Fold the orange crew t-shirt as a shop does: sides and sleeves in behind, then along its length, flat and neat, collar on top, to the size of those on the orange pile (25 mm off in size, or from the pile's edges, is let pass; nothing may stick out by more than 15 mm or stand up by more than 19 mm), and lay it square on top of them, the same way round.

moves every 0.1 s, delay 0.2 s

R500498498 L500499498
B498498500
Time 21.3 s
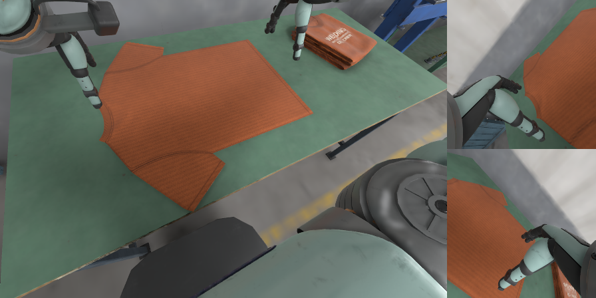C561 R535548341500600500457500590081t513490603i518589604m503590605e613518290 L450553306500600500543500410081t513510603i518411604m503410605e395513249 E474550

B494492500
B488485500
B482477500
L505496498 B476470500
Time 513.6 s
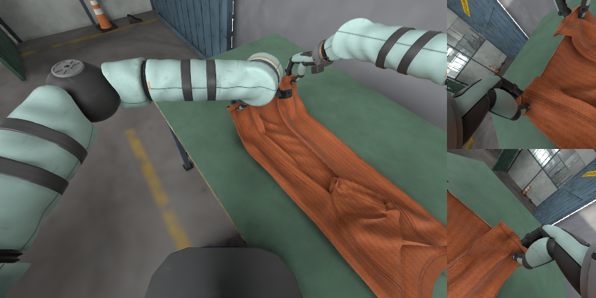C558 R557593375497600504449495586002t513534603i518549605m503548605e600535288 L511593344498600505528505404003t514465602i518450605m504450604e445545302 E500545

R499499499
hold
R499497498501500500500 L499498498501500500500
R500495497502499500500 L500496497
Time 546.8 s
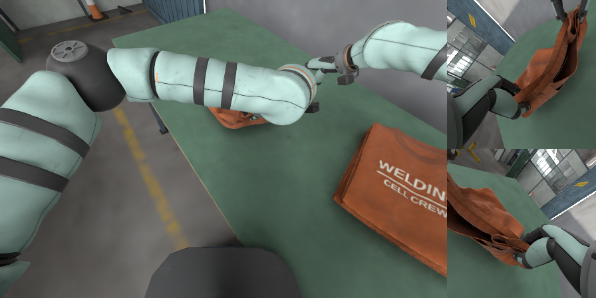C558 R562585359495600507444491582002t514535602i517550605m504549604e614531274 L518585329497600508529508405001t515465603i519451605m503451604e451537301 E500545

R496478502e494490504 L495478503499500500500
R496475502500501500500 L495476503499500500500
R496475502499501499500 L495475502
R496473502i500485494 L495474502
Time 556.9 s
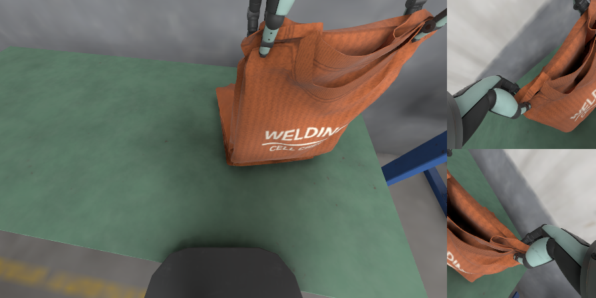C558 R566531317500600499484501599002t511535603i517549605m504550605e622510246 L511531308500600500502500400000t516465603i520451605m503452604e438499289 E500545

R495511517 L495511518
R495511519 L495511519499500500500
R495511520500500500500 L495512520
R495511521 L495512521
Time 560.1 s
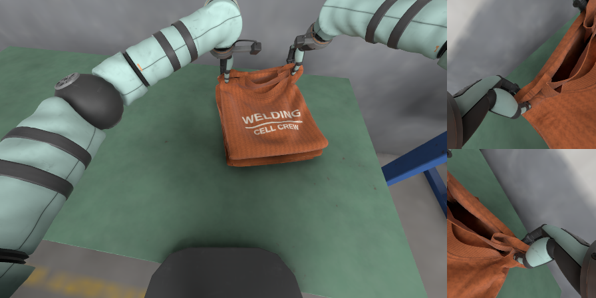C558 R555586377502599487484513598002t511535603i517549605m504550605e591530293 L501586368500599487502487401000t516465603i520451605m503453604e444551302 E500545

R497510506 L498510506
R498508505500500499500 L498508505500500500500
R498505503 L498505503
R499503501500500500500 L498503501
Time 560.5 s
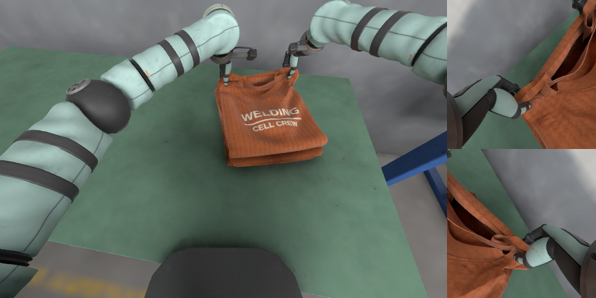C558 R555592380502599487484513598002t511535603i517549605m504550605e587534295 L500592372500599487502487401000t516465603i520451605m503453604e447553302 E500545

L499501499500500500500
R499499499
hold
hold
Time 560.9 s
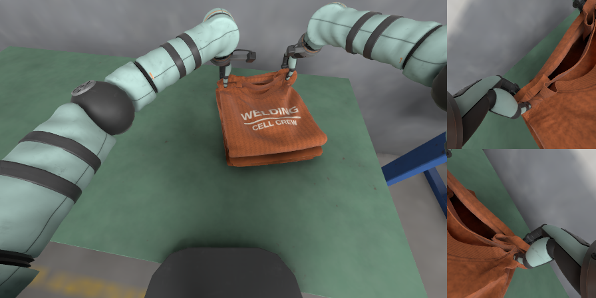C558 R554593381502599487484514598002t511535603i517549605m504550605e585535296 L500593372500599487502487401000t516465603i520451605m503453604e448553302 E500545

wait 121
R500499498 L499500498
R500501499501500500500 L499501498501500500500
R499502499 L499502499
R499503499501500500500 L498503500501500500500
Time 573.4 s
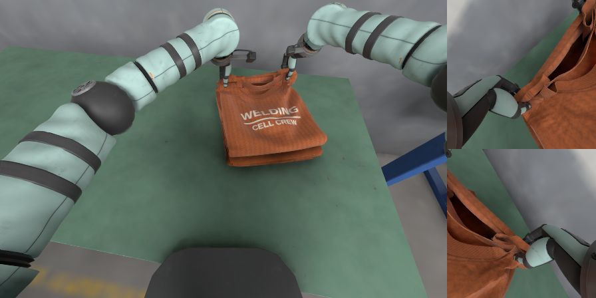C558 R555594381502599487484513598002t511535603i517549605m504550605e586536296 L500594372500599487502487401000t516465603i520451605m503453604e447553301 E500545

R499503500502500500500 L498503500502500500500
R499502501 L499502501t500481491
R500500500501500500500t503513495i500490496m500495498 L499501501t499487495i497511496m500503499
R500499500501500500500t502501499i500497499m500499499 L499499501501500499500t498499499i497503498m500499500
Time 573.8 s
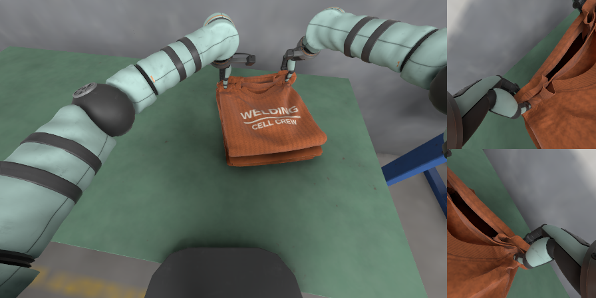C558 R555595382502599489484511598002t511535603i517549605m504550605e586537296 L500596373500599489502489401000t516465603i520451605m503452604e447554301 E500545

R499499501t501490501i500504500m500504500 L499499501t497510501i498496500m500494501
R499498501501500500500t501491501i500503500m500502500 L498499501501500500500t498508501i499498500m500496501
R499498501t501487502i500508501m499507501 L498498501t498514501i500492500m501491501
R499498501501500500500t501493501i500504501m500503501 L499498501502500500500t499508501i500496500m500497501
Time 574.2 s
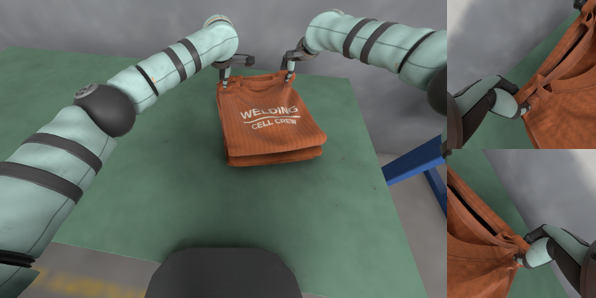C558 R555596383502599490484510598009t512530603i517551605m504552605e585537296 L500596374501599490502490401008t514469603i518449605m503449604e448554301 E500545

R498498502502500500500t500493500i500507500m500506500 L499498501t500508500i500493500m500493500
R498498502t500499500i500501500m500501500 L498498501t500502500i500498500m500498500
R498498501501500500500t500495500i500506500m500506500 L498498502501500500500t500505500i500494500m500494500
R499498501501500500500t500498500i500502500m500502500 L498498502t500502500i500498500m500498500
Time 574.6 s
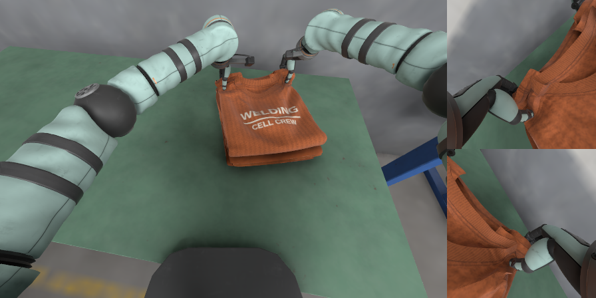C558 R554596385502600492484508598025t513521604i517558605m504558605e584538297 L500596376500600492502492400025t513480604i518442605m503442605e448554301 E500545

R499498502t500493500i500507500m500507500 L498498501501500500500t500506500i500494500m500494500
R498498502501500500500t500498500i500501500m500501500 L498498501t500502500i500498500m500498500
R498498501t500494500i500506500m500506500 L498499502501500500500t500507500i500493500m500493500
R499498501501500500500t500498500i500501500m500502500 L498498501502500500500t500502500i500498500m500498500
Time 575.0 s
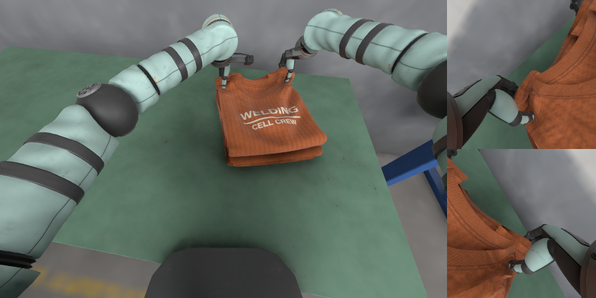C558 R554596386501600493484507598033t513517604i517562605m504562605e583539297 L500596377500600493502493400033t512483604i518438605m503438605e449554301 E500545

R499498501502500500500t500493500i500507500m500507500 L498498500t500507500i500493500m500493500
R498498501t500498500i500501500m500501500 L498498500t500502500i500499500m500499500
R498498500501500500500t500494500i500506500m500506500 L499498500501500500500t500507500i500493500m500493500
R499498499501500500500t500498500i500501500m500501500 L499498500t500502500i500499500m500499500
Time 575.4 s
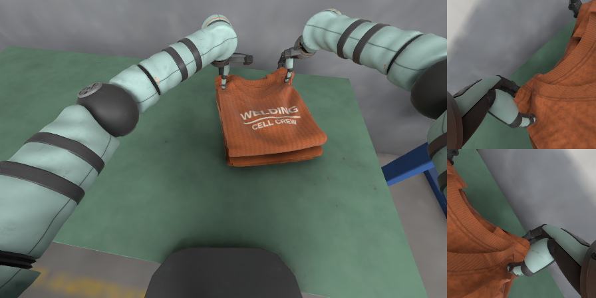C558 R554596388501600495484506599042t513512605i517567606m503567605e582539298 L499596379500600494502494400043t512488604i518433605m503433605e450554301 E500545

R499498499t500493500i500507500m500507500 L499499499501500500500t500507500i500493500m500493500
R499498499501500500500t500494500i500506500m500506500 L499498498t500506500
L499498498501500500500
hold
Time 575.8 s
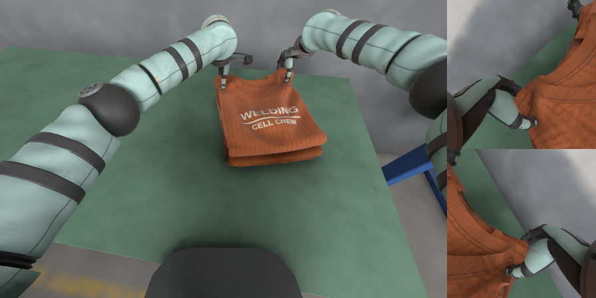C558 R554596388501600495484505599051t512507605i518571606m503571606e582540298 L499596379500600496502496400053t512493604i518428605m503428605e450554301 E500545

hold
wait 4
R500497497
hold
hold
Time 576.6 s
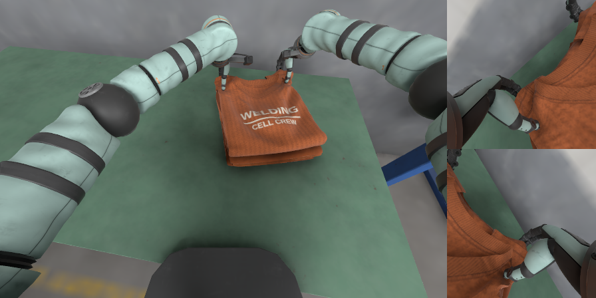C558 R554596388501600496484504599059t512504605i518575606m503575605e582539298 L499596379500600496502496400059t512497604i518425605m503425605e450554301 E500545

hold
R499498498501500500500t500497500i500503500m500503500 Lt501502500i500498500m500498500
R499498499502500500500 L498498499501500500500
R499498500t500495500i500505500m500505500 L498498500502500500500t500505500i500495500m500495500
R499498501502500501500i500503500m500503500 L498498501502500499500t500502500i500498500m500498500
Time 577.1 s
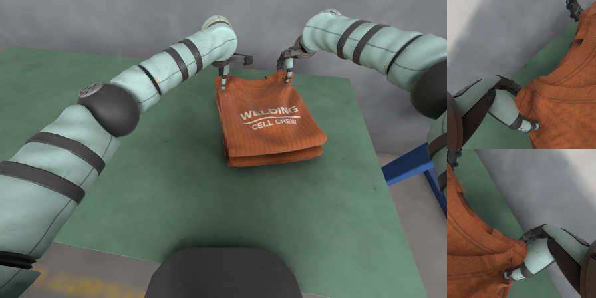C558 R554596388501600497484503599063t512502605i518577606m503577606e583539297 L499596380500600497502497400062t513498604i518424605m503424605e450554301 E500545

R498498502t500495500i500505500m500505500 L498498501502500499500t500505500i500495500m500495500
R498499502502500500500i500503500m500503500 L498498502502499500500t500502500i500498500m500498500
R498499502502500500500t500495500i500504500m500505500 L498498502t500505500i500495500m500494500
R498498503i500503500 L499498502502500500500t500502500i500498500m500497500
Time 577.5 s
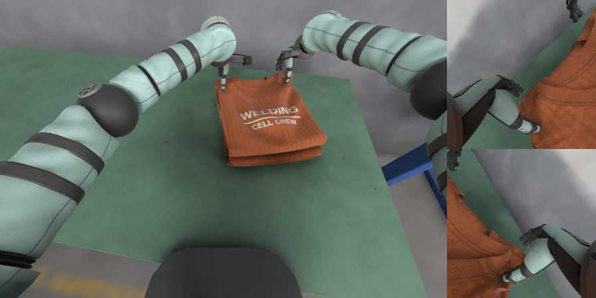C558 R553595390500600499484501599072t512497605i518582606m503581606e582540298 L499596381500600499502499400070t513502604i518419605m503420606e449554301 E500545

R498498503502500500500t501496499i500504499m500505499 L499498502t500505500i500495500m500494500
R498498502 L498498502502500500500t500502500i500498500m500498500
R499498501502499501500t500496499i500503499m500504500 L499497501502500500500t500505499i500495499m500495500
R499497500502499501500t500497499 L499497500502500500500
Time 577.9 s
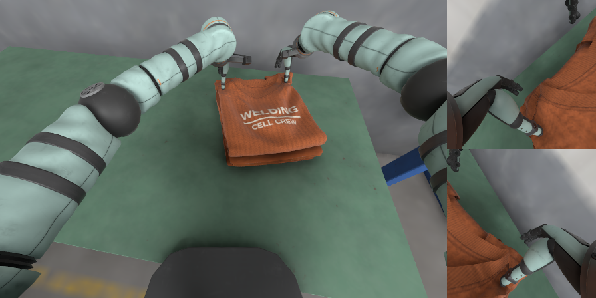C558 R553596392500600502484498599080t513493604i518586605m503586605e580541298 L499596383500600501503501400079t513506604i518415605m503415606e451554301 E500545

R499496499502500500500 L500496499
R499495499 L499495499501500500500
R499494499501500500500 L499494499501500500500
R499493498501500500500t500501501i500499501m500498500 L499493499501500500500t500499501i500502501m500501500
